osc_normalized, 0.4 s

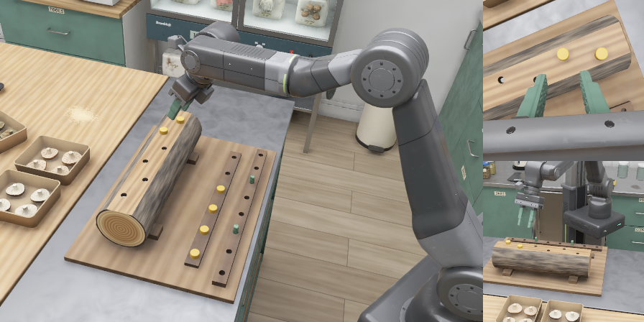R 245 -694 219, 14 -41 -90, -95 -32 0, 38. Camera 773 69 838, -54 -55 -64, -76 65 9

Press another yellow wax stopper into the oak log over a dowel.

[-0.152, 0.433, -0.309, 0.011, 0.007, 0.039, 0.31]
